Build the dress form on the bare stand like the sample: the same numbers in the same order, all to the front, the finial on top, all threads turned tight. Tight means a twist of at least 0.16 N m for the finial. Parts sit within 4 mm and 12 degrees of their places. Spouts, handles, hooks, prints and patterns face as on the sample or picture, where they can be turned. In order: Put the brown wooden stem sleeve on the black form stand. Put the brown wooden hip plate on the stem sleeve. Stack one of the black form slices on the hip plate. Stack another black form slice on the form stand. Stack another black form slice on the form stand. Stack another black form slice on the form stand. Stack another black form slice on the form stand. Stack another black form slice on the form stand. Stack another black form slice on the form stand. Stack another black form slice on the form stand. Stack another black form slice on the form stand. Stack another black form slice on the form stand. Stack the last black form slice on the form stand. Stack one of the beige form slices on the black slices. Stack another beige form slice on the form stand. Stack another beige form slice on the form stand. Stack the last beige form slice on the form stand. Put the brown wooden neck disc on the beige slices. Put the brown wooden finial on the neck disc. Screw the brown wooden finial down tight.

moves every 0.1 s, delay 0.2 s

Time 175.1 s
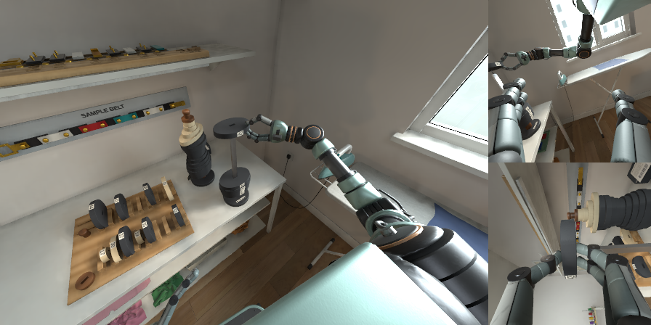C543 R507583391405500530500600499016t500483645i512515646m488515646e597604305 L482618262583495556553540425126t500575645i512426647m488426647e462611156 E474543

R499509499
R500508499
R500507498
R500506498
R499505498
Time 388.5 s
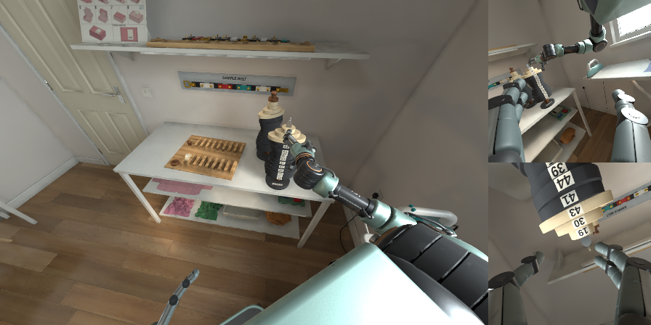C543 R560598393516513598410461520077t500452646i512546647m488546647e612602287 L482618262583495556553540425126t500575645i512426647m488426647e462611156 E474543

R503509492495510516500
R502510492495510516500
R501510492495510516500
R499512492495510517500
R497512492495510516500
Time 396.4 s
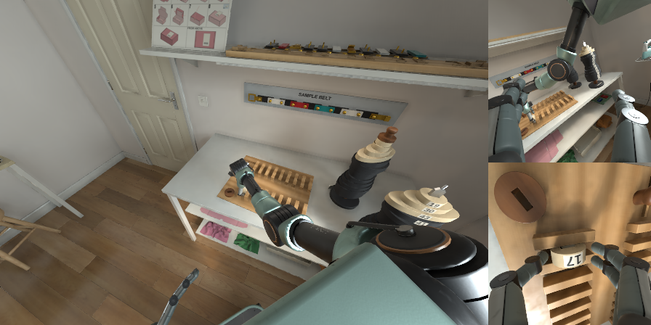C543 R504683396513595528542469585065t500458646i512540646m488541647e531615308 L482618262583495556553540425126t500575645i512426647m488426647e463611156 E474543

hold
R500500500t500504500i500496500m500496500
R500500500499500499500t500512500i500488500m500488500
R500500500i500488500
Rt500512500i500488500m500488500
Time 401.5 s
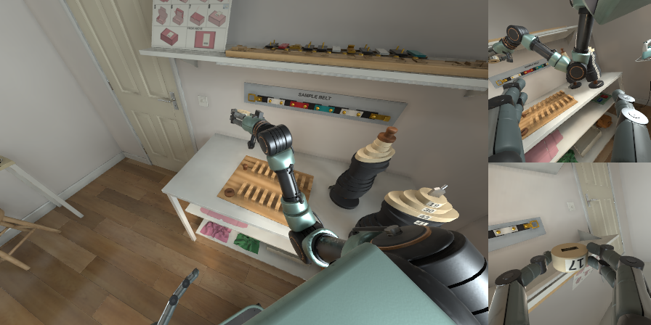C543 R502572396464515592408475469049t500467645i512533646m488533647e551624300 L482618262583495556553540425126t500575645i512426647m488426647e462611156 E474543

hold
hold
B498499497
B492495488
B483490474
B474485461
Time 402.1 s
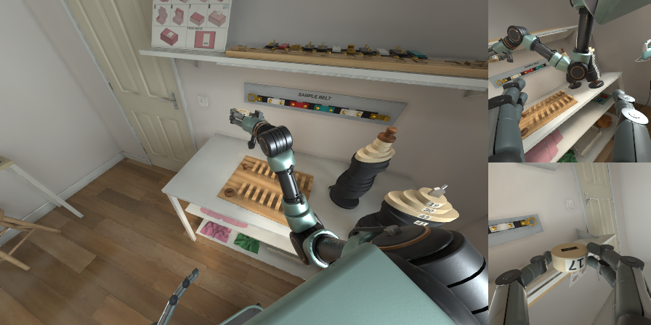C543 R501571395463513592409477466049t500467645i512533646m488533647e552624299 L482618262583495556553540425126t500575645i512426647m488426647e463611156 E474543

B466481449
R506498496500499500500 B459478439
B453475430
R501498499500500500500 B450474425
R500498499 B448473422
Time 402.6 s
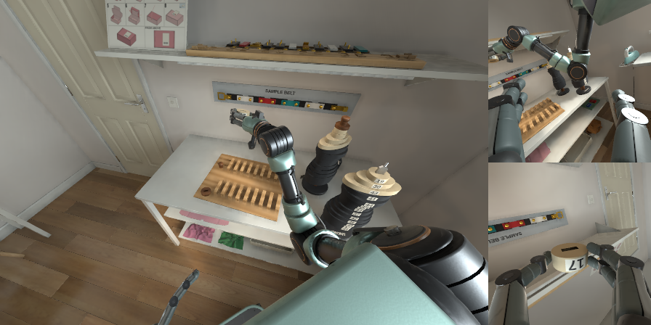C543 R502571395463513592409478466049t500467645i512533646m488533647e552624299 L483618261583495556553540425126t500575645i512426647m488426647e463610155 E474543

B448473422
B450474425
B454476430
B459479439
B465481447
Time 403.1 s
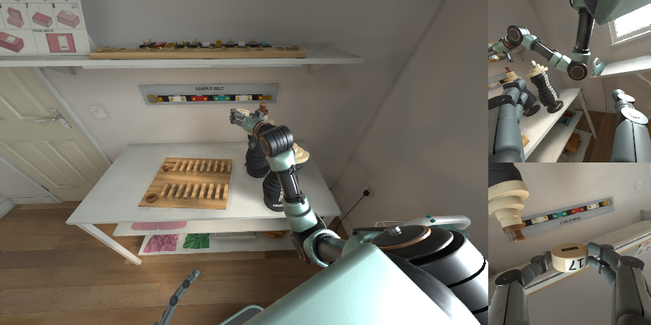C543 R501571395463513592409477466049t500467645i512533646m488533647e551624299 L482618262583495556553540425126t500575645i512426647m488426647e462611155 E474543

B473485458
B482490472
B490494485
hold
hold
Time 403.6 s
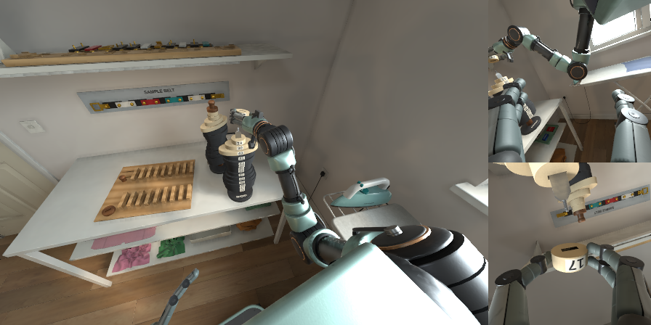C543 R501571396462513592409477466049t500467645i512533646m488533647e550624300 L482618262583495556553540425126t500575645i512426647m488426647e461611157 E474543

hold
hold
Rt500522494i500481495
hold
hold
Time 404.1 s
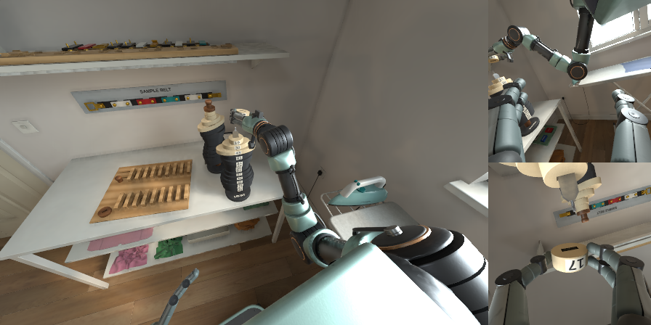C543 R501572395463514592409478466049t500467645i512533646m488533647e552624299 L482618262583495556553540425126t500575645i512426647m488426647e463611155 E474543

hold
hold
hold
R499497498503498498500
R497495496505496496500
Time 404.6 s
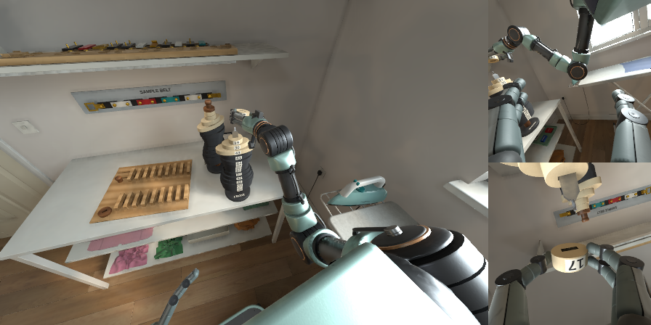C543 R501571395463513592409478466049t500467645i512533646m488533647e552624300 L482618262583495556553540425126t500575645i512426647m488426647e463611156 E474543

R494494496508494494500
R491495496510492493500
R489499499511491493500
R489503501510491494500
R490507504508492496500
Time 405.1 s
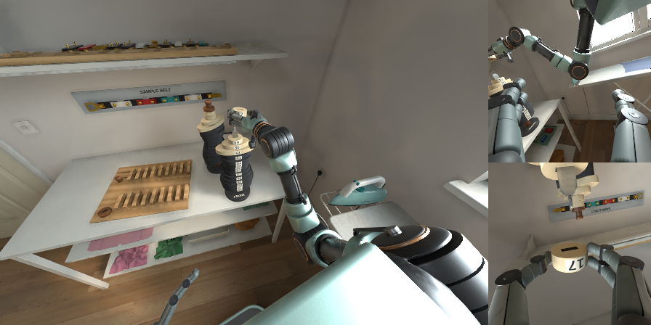C543 R498570394456507589411489457049t500467645i512533646m488533647e554625299 L482618262583495556553540425126t500575645i512426647m488426647e462611156 E474543

R493509506505494499500
R496506504502496500500
hold
R500499499
hold
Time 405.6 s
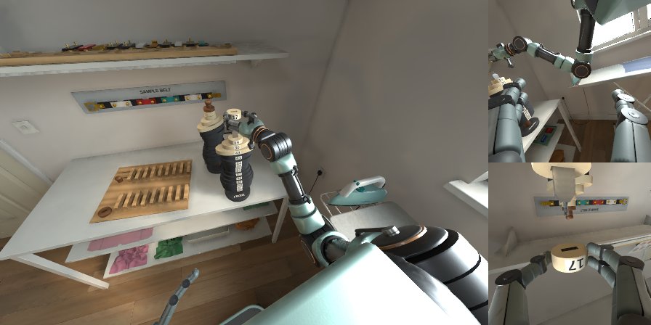C543 R494573397446500584416500446049t500467645i512533646m488533647e559625298 L482618262583495556553540425126t500575645i512426647m488426647e462611156 E474543

hold
hold
R500509499500500499500
R501519499
R501522499501500499500
R501519498501500498500
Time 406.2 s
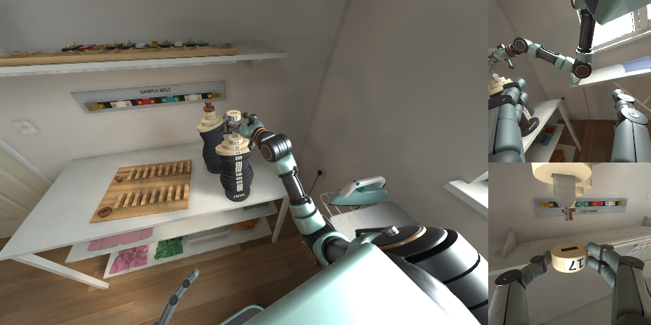C543 R494574397445500584416500445049t500467645i512533646m488533647e559625297 L482618262583495556553540425126t500575645i512426647m488426647e462611156 E474543

R501512498
hold
hold
hold
R500500499501500501500
R500502499
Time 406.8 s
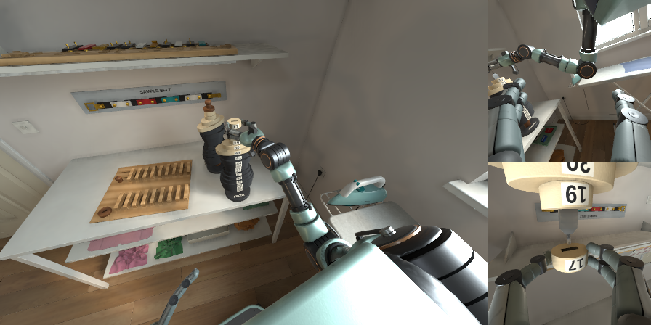C543 R494583397445501584416502445049t500467645i512533646m488533647e561627293 L482618262583495556553540425126t500575645i512426647m488426647e462611156 E474543

R500506499
R501509499
R501510499
R500509499
R500509499
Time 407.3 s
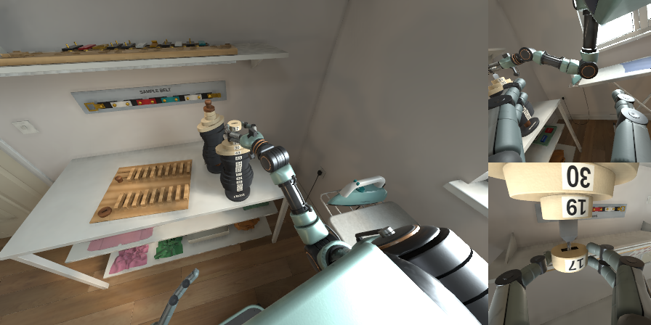C543 R494586397445500584416502445049t500467645i512533646m488533647e561628291 L482618262583495556553540425126t500575645i512426647m488426647e463611156 E474543

R500509498
R500508498
R500507499
R500508499
R500507499
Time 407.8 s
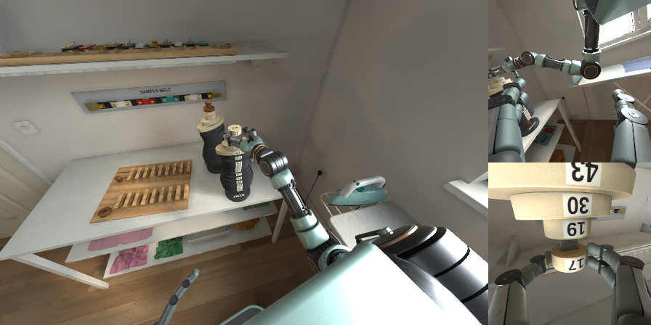C543 R494591397445500584416502445049t500467645i512533646m488533647e562629288 L482618262583495556553540425126t500575645i512426647m488426647e462611156 E474543

R500504499
hold
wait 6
R500498498t500511498i500490498m500490498
Rt500499500i500499500m500499500
Rt500499500i500502500m500502500
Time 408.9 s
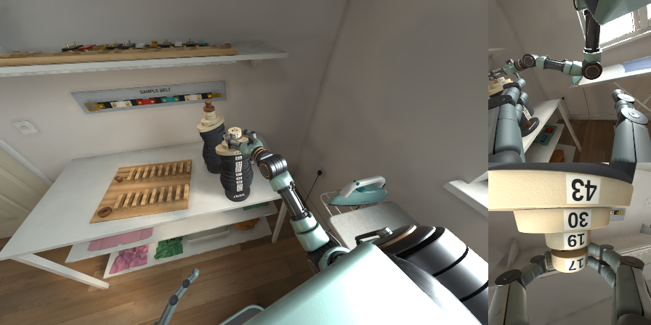C543 R494594397445500584416502445049t500467645i512533646m488533647e562629287 L482618262583495556553540425126t500575645i512426647m488426647e462611156 E474543

R501498498t500498500i500503500m500503500
R506497490t500498500i500504500m500504500
R512495480t500492500i500508500m500508500
R519491469t500490500i500509500m500509500
R522486462502500501500
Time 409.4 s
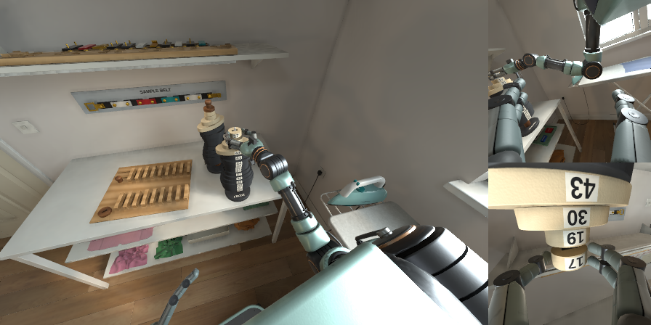C543 R494593396445500584416502445054t500464645i512535646m488535647e563630286 L482618262583495556553540425126t500575645i512426647m488426647e463611156 E474543

R516476464504501504500
R508468471506502507500m500502500
R502471484506504507500
R500481494504504505500
R500490499502503503500
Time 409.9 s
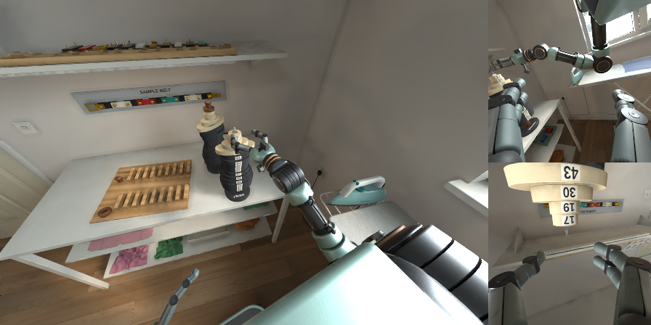C543 R502583379447493584416500446073t500454646i512544646m488544647e577629278 L482618262583495556553540425126t500575645i512426647m488426647e462611156 E474543

hold
hold
hold
hold
hold
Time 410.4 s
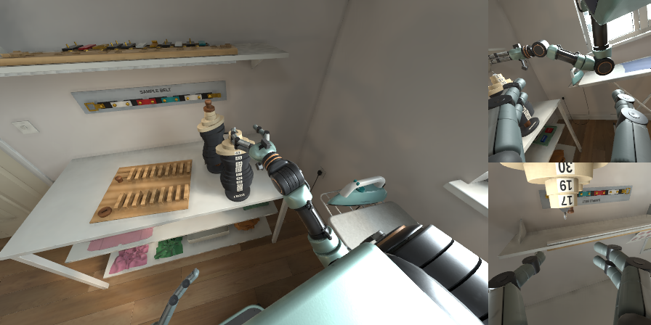C543 R503578378451487586413498450073t500454646i512544646m488545647e573630276 L482618262583495556553540425126t500575645i512426647m488426647e463611156 E474543

hold
R499500499
hold
hold
hold
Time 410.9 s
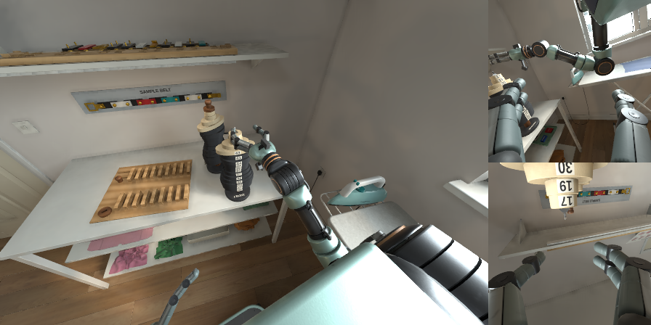C543 R503578378451487586413498450073t500454645i512544646m488545647e573630276 L482618262583495556553540425126t500575645i512426647m488426647e462611156 E474543

B500501500
B502506501
B504512502
B506519504
B508526505
B510533506
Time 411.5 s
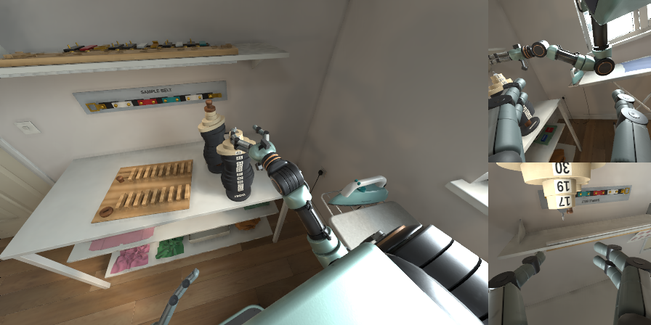C543 R503578378451487586413498450073t500454645i512544646m488545647e570630276 L482618262583495556553540425126t500575645i512426647m488426647e460611156 E474543

R497499499 B512538507
B514543508
B515548509
B516552510
B518558511
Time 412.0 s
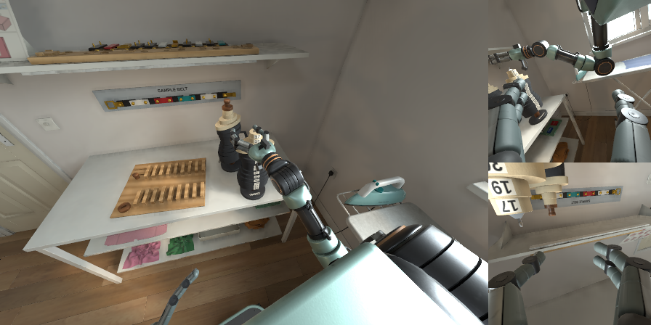C543 R503578378451487586413498450073t500454645i512544646m488545647e572630276 L482618262583495556553540425126t500575645i512426647m488426647e462611156 E474543

B519562511
B520564512
B520567512
B521569513
B521571513
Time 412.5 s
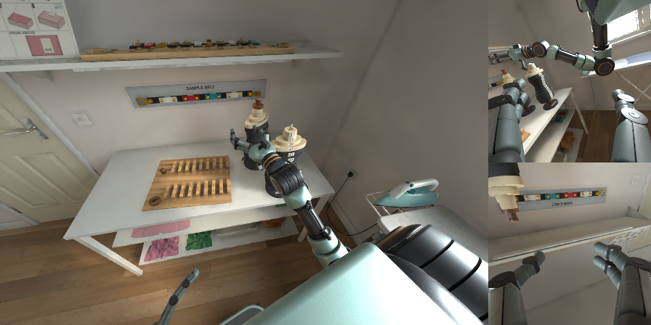C543 R503578378451487586413498450073t500454645i512544646m488545647e573630276 L482618262583495556553540425126t500575645i512426647m488426647e462611156 E474543

B522570513
B522571513
B522571513
B522572513
B521569513
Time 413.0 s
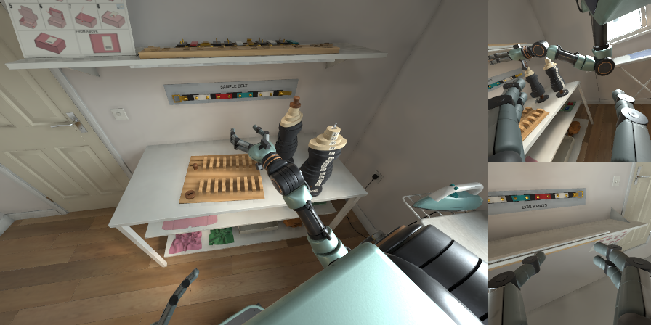C543 R503578378451487586413498450073t500454645i512544646m488545647e573630276 L482618262583494556553540425126t500575645i512426647m488426647e463611156 E474543

B520566513
B519561512
B518558511
B517556510
B516551509
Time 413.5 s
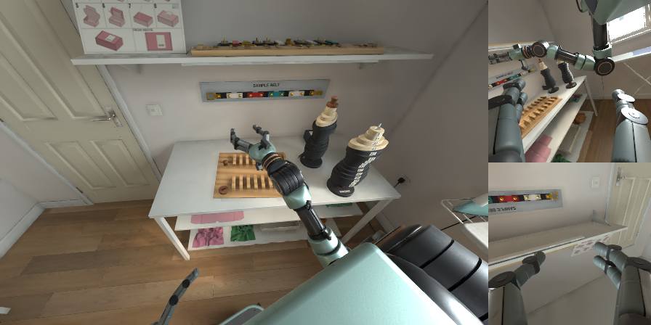C543 R503578378451487586413498450073t500454645i512544646m488545647e571630276 L483618262583494556553540425126t500575645i512426647m488426647e461611155 E474543

B514546509
B513541508
B511534506
B509529505
B507523504
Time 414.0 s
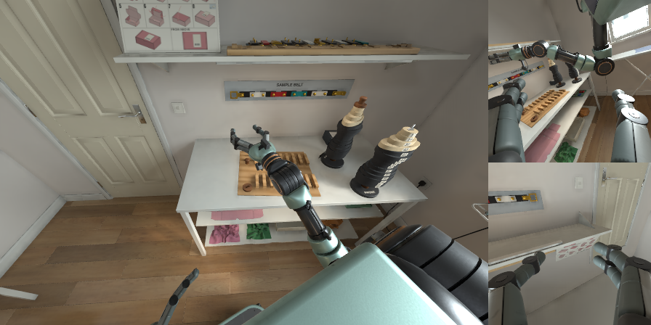C543 R503578378451487586413498450073t500454645i512544646m488545647e571630276 L482618262583494556553540425126t500575645i512426647m488426647e461611156 E474543

B505516503
B503509502
hold
hold
hold
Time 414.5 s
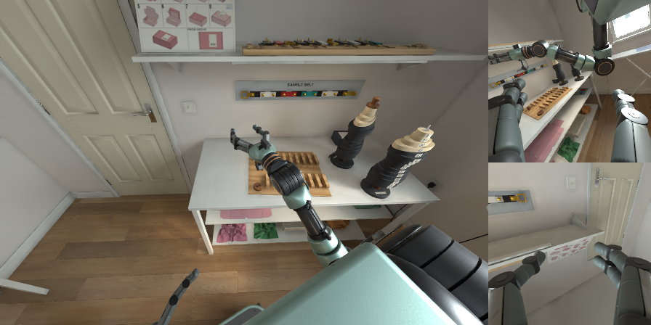C543 R503578378451487586413498450073t500454645i512544646m488545647e574630276 L482618262583494556553540425126t500575645i512426647m488426647e463611156 E474543

hold
hold
hold
hold
hold
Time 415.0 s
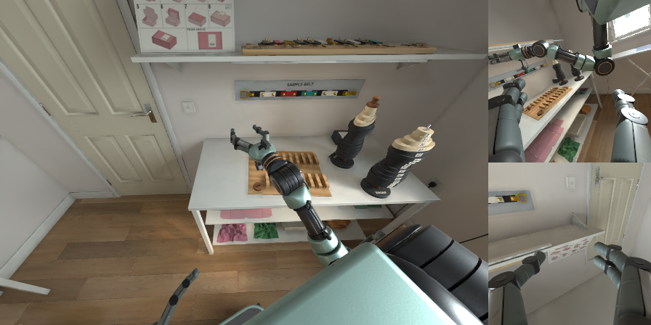C543 R503578378451487586413498450073t500454645i512544646m488545647e573630276 L482618262583495556553540425126t500575645i512426647m488426647e462611156 E474543

hold
R502497503499503502500
R503497507498506505500
R503504515495509506500
R502514522492510506500
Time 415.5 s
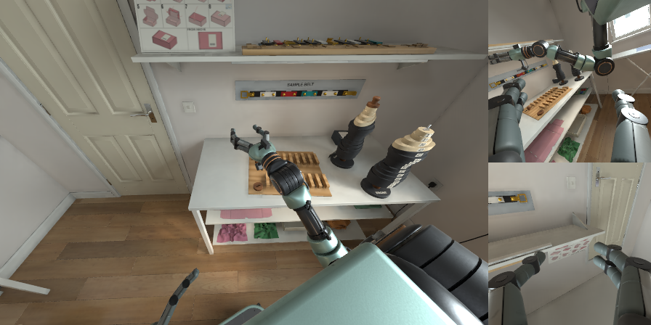C543 R503578378451487586413498451073t500454645i512544646m488545647e571631276 L482618262583495556553540425126t500575645i512426647m488426647e462611156 E474543

R501524526489510506500
R501533527486510505500
R500539526484510504500
R499541523484509503500
R498545520484509503500
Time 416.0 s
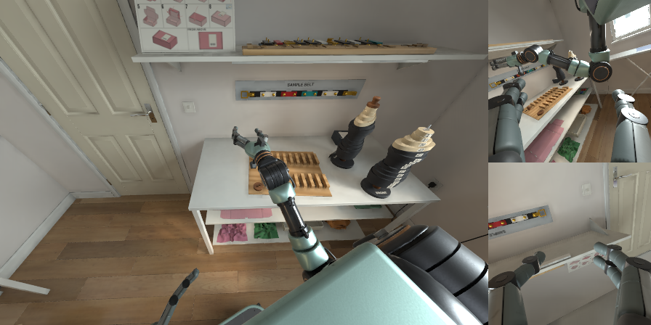C543 R505588390469498595407481469073t500454645i512544646m488545647e556633277 L482618262583495556553540425126t500575645i512426647m488426647e463611156 E474543

R499546517484509503500
R500547514484508502500
R500548511484508501500
R502549508484509501500
R503549506484510501500
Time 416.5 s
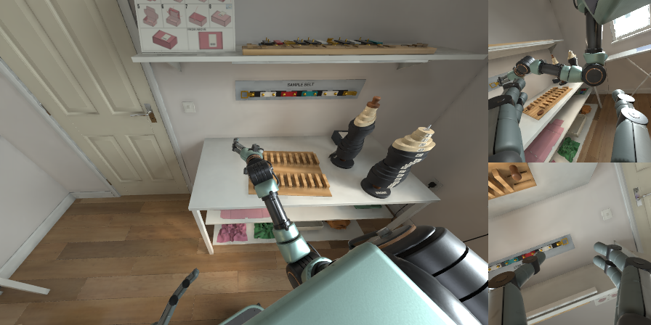C543 R505613401484524596405470491073t500454645i512544646m488545647e546632280 L482618262583495556553540425126t500575645i512426647m488426647e463611156 E474543

R505550503484510500500
R507548500484510499500
R510548497484511499500
R512547495485512499500
R514546493486512498500
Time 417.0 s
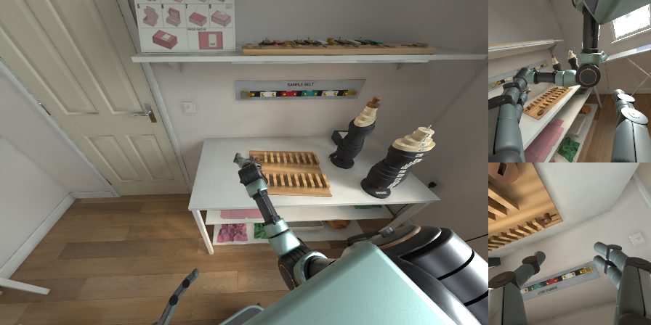C543 R507640404499551586406471517073t500454645i512544646m488545647e541630284 L482618262583495556553540425126t500575645i512426647m488426647e463611156 E474543

R516544491487512497500
R518540489488512496500
R519534488490511496500
R516525490492509497500
R513517492495507498500
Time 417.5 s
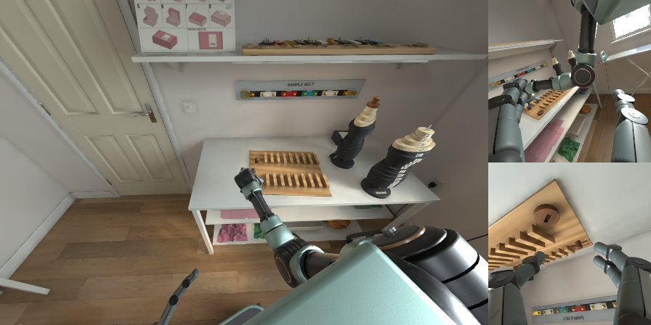C543 R515665400519570569412482543073t500454645i512544646m488545647e538628288 L482618262583495556553540425126t500575645i512426647m488426647e463611156 E474543

R507507496497503499500
hold
R500498499500500500500
R500499499
hold
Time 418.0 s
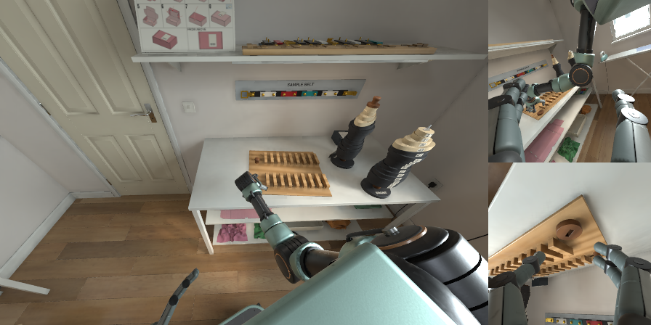C543 R520673396528575560416489553073t500454645i512544646m488545647e539627290 L482618262583495556553540425126t500575645i512426647m488426647e463611156 E474543

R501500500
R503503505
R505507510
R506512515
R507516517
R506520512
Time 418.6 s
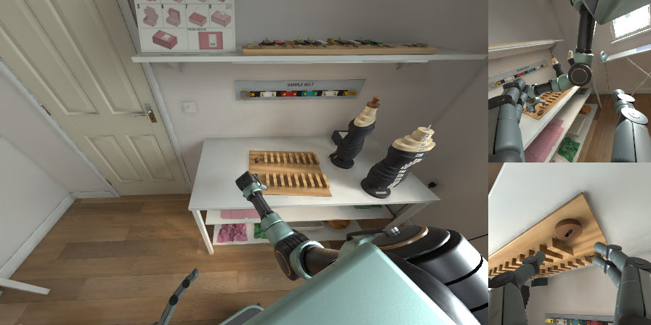C543 R521675399528575560416489553073t500454645i512544646m488545647e539627292 L482618262583495556553540425126t500575645i512426647m488426647e463611156 E474543

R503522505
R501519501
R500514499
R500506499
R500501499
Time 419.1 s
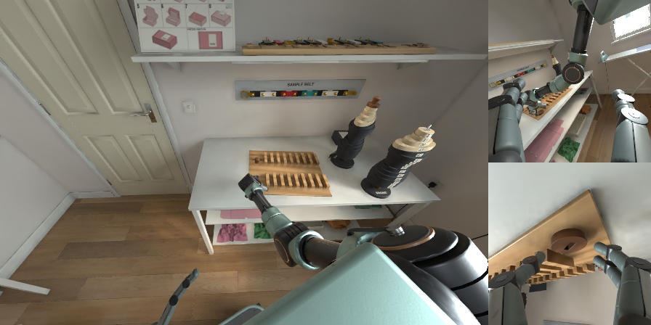C543 R523685404528575560416489553073t500454645i512544646m488545647e539624298 L482618262583495556553540425126t500575645i512426647m488426647e463611156 E474543

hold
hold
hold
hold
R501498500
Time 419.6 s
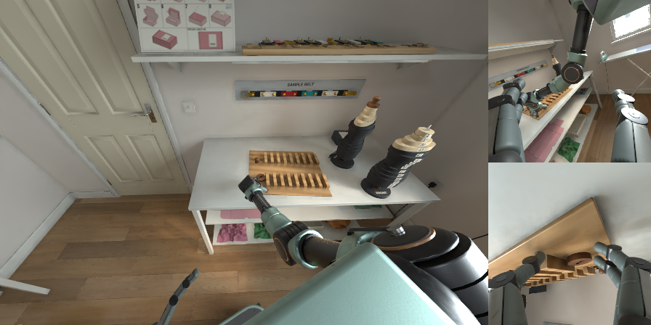C543 R523687404528575560416489553073t500454645i512544646m488545647e539623299 L482618262583495556553540425126t500575645i512426647m488426647e463611156 E474543

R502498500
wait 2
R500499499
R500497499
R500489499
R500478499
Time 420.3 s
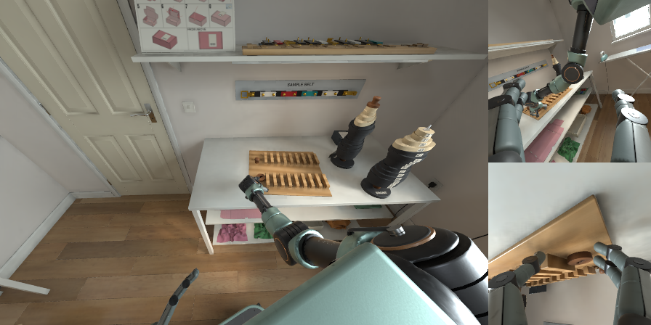C543 R524687404528575560416489553073t500454645i512544646m488545647e539623299 L482618262583495556553540425126t500575645i512426647m488426647e463611156 E474543

R500466499
R501460499
R501463499
R501472499
R500485499
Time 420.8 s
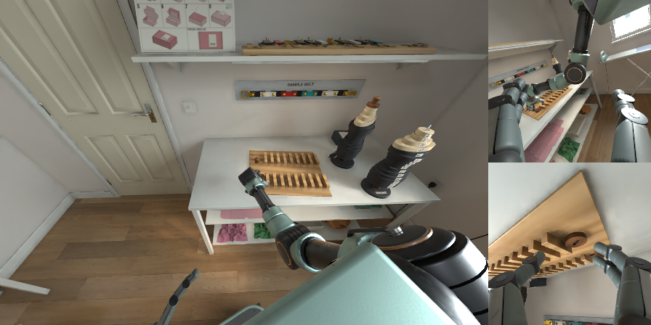C543 R524675404528575560416489553073t500454645i512544646m488545647e540625297 L482618262583495556553540425126t500575645i512426647m488426647e463611156 E474543

hold
hold
hold
R501499501501497501500
R501499503500492501500
R502500504500487501500
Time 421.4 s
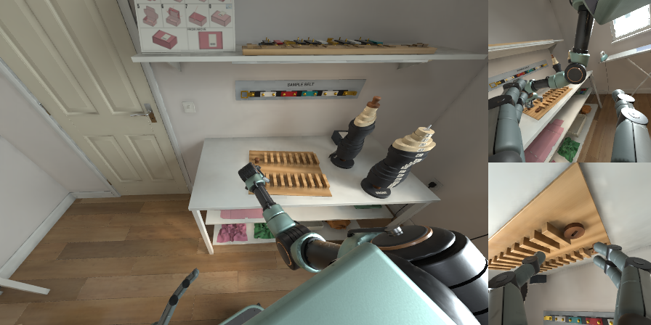C543 R524667404528575560416489553073t500454645i512544646m488545647e541625296 L482618262583495556553540425126t500575645i512426647m488426647e463611156 E474543

R501501504500484501500
R502501502500482501500
R502501501500481501500
R503501500500481500500
R503501499500481500500
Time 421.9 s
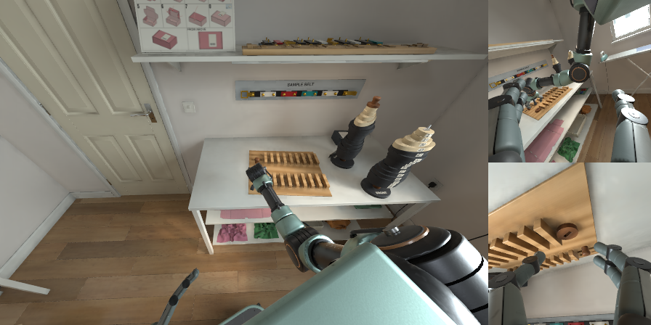C543 R524668406515575565407488535073t500454645i512544646m488545647e548626295 L482618262583495556553540425126t500575645i512426647m488426647e463611156 E474543

R503501498501481500500
R504501496501481499500
R505501495500481499500
R506502494500481499500
R507502493501481499500
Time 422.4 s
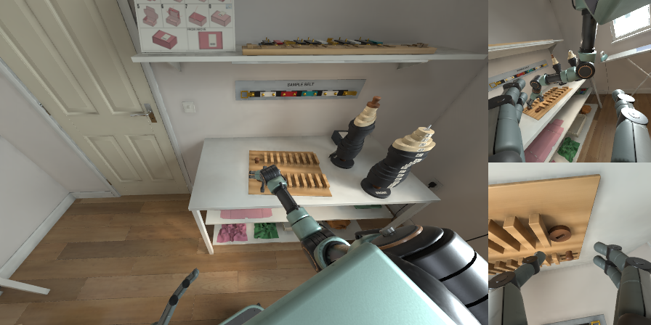C543 R525669406490575566401488498074t500454645i512544646m488545647e561627294 L482618262583495556553540425126t500575645i512426647m488426647e462611156 E474543

R509502492501481499500
R511502492500480499500
R512503491500481499500
R515503490500481500500
R518503488500481500500
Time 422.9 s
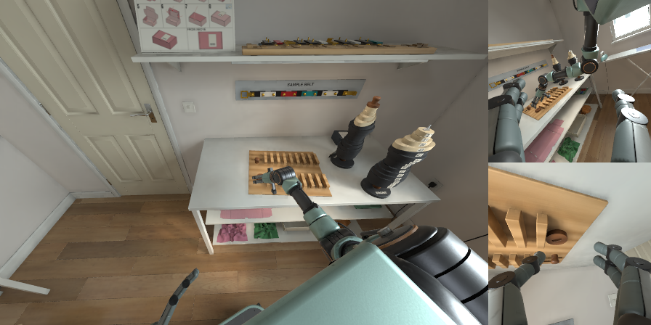C543 R528671402469575559407491464074t500454645i512544646m488545647e574624294 L482618262583495556553540425126t500575645i512426647m488426647e462611156 E474543

R520502488500481501500
R521502490500483501500
R519501492499487501500
R514500493499491501500
R507499496500495501500
